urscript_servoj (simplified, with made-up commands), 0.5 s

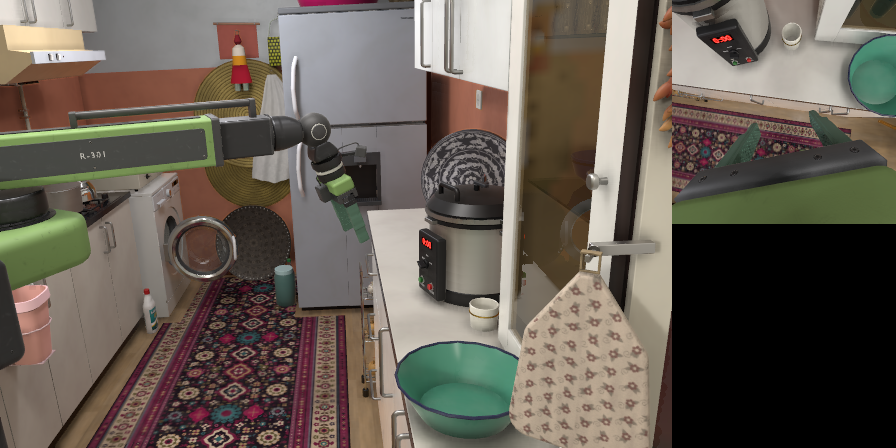R joints 39 85 1 -70 0, 590 -432 280, 27 -20 -94, -62 -78 -1, 84. Torso joints 971. Camera -508 -1048 687, 82 50 -30, 51 -86 -5
servoj([0.6788, 0.085, 0.0111, -1.2278, -0.0065])
rq_move(60)
set_torso([0.971])

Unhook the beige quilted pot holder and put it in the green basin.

servoj([0.8647, 0.067, -0.0436, -1.1452, 0.1137])
rq_move(76)
set_torso([0.972])
